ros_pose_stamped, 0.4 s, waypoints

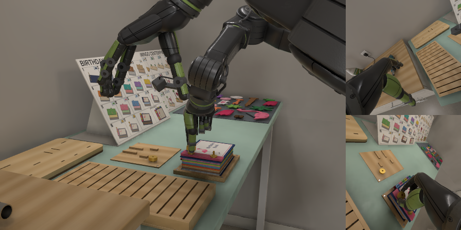R 461 -89 48, 0 1 -100, 33 -94 -1, 9, tips 15 29 124, 16 62 125, 7 44 67, -9 41 59, -21 40 54. L 457 240 240, 0 0 -100, -100 0 0, 96, tips 15 12 123, 21 -106 124, 4 -106 125, -13 -107 122, -28 -104 102. Base. Camera 261 763 331, 27 -93 -23, -96 -29 2
right_pose: {position: {x: 0.4613, y: -0.0887, z: 0.0476}, orientation: {x: -0.985, y: -0.170, z: -0.003, w: 0.004}}
right_gripper: {position: 0.0091}
right_thumb: {thumb_x: 0.0151, thumb_y: 0.0291, thumb_z: 0.1242}
right_index: {index_x: 0.0159, index_y: 0.0625, index_z: 0.1252}
right_middle: {middle_x: 0.0069, middle_y: 0.0440, middle_z: 0.0674}
right_ring: {ring_x: -0.0095, ring_y: 0.0406, ring_z: 0.0594}
right_little: {little_x: -0.0210, little_y: 0.0397, little_z: 0.0540}
left_pose: {position: {x: 0.4569, y: 0.2404, z: 0.2397}, orientation: {x: 0.707, y: -0.707, z: -0.001, w: 0.001}}
left_gripper: {position: 0.0960}
left_thumb: {thumb_x: 0.0151, thumb_y: 0.0120, thumb_z: 0.1231}
left_index: {index_x: 0.0211, index_y: -0.1056, index_z: 0.1242}
left_middle: {middle_x: 0.0040, middle_y: -0.1062, middle_z: 0.1253}
left_ring: {ring_x: -0.0125, ring_y: -0.1069, ring_z: 0.1215}
left_little: {little_x: -0.0281, little_y: -0.1044, little_z: 0.1022}
base: {forward: 0.0000, left: 0.0000, turn_left: 0.000}

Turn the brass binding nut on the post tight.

right_pose: {position: {x: 0.4594, y: -0.0887, z: 0.0474}, orientation: {x: -0.955, y: 0.295, z: -0.001, w: 0.002}}
right_gripper: {position: 0.0000}
right_thumb: {thumb_x: 0.0162, thumb_y: 0.0411, thumb_z: 0.1208}
right_index: {index_x: 0.0174, index_y: 0.0509, index_z: 0.1215}
right_middle: {middle_x: 0.0069, middle_y: 0.0441, middle_z: 0.0637}
right_ring: {ring_x: -0.0105, ring_y: 0.0416, ring_z: 0.0569}
right_little: {little_x: -0.0211, little_y: 0.0409, little_z: 0.0515}
left_pose: {position: {x: 0.4568, y: 0.2403, z: 0.2398}, orientation: {x: 0.707, y: -0.707, z: -0.001, w: 0.001}}
base: {forward: -0.0001, left: 0.0002, turn_left: 0.000}
